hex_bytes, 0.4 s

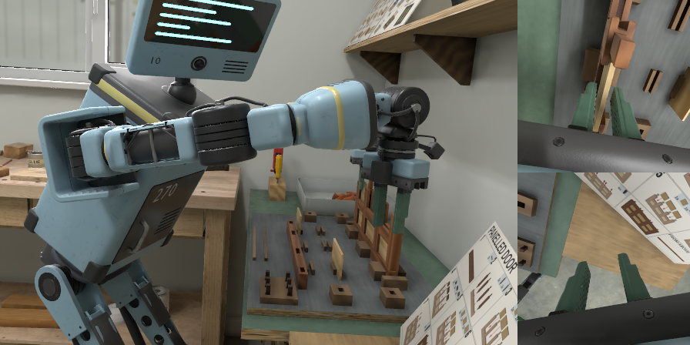R 248 233 827, 0 100 0, 57 0 -82, 35. L 368 309 1519, 0 100 0, -100 0 0, 19. Base. Camera 504, 1 18 98, 100 -6 0

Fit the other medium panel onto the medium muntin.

800800800800800800ADC7FE80279280A8077F4C82800800800
